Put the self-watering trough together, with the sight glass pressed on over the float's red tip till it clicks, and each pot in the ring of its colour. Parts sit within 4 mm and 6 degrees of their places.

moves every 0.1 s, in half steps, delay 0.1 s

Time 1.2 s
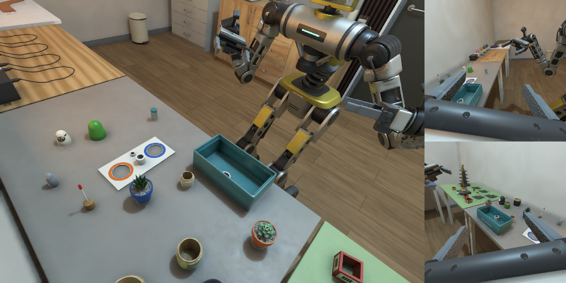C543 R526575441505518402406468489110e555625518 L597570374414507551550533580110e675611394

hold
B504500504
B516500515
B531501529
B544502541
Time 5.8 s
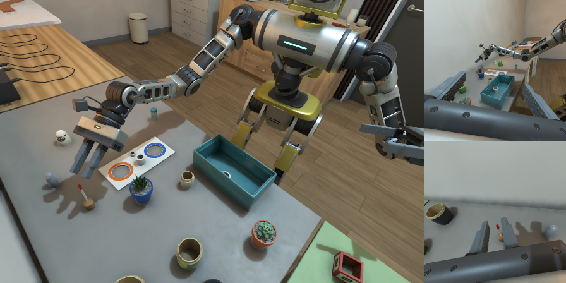C543 R432609327468555423408500538024e486596429 L598570340403507523524533591110e666611382

R493542481
R495532486
R497516491
hold
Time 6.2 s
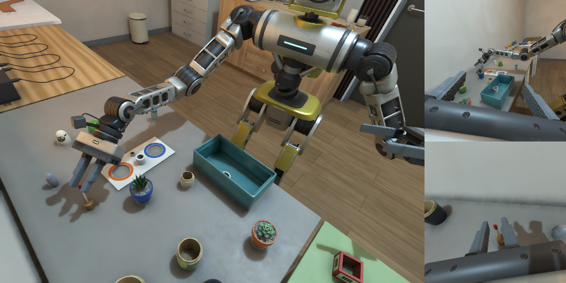C543 R430617323468555423408500538024e487594426 L598571340403507523524533591110e666611382

hold
R501500501500500500476
hold
hold
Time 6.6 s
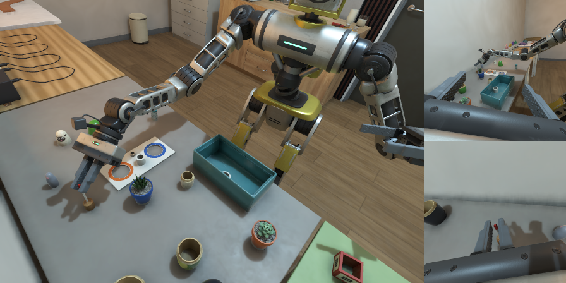C543 R431617323468554423408500538005e487594426 L598571340403507523524533591110e666611382

hold
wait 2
R499484501
R500464500
R499440499
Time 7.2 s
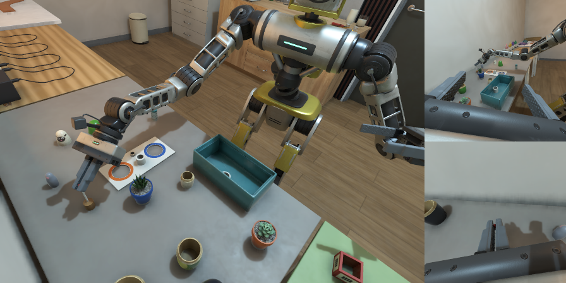C543 R431616323468555423408500538005e487594426 L598571340403507523524533591110e666611382

R499422499e477474502
R500410500
R504410502
R514412503499496499500
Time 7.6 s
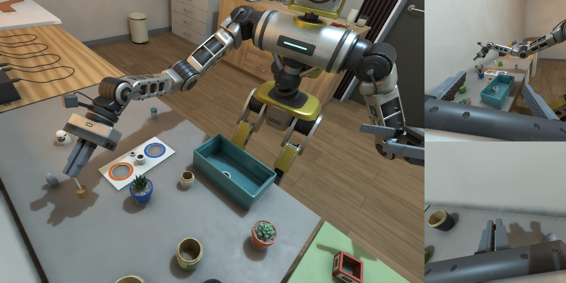C543 R430600323467554423408500539005e483589426 L598571340403507523524533591110e666611382

R530420508500494500500
R559448518500490500500
R589480526500486500500
R601500528500484500500
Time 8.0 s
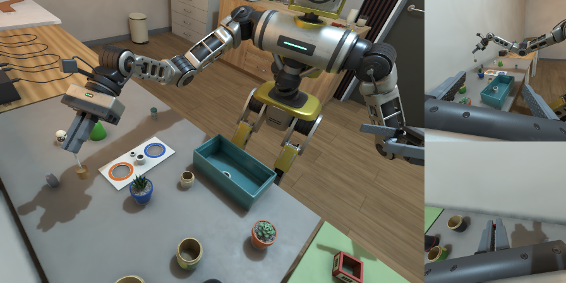C543 R438583325471554421406500534005e481586427 L598570340403507523524533591110e666611382

R604506528500482500500e518548527
R605510529501482499500
R607510531501482499500
R607508531500482500500
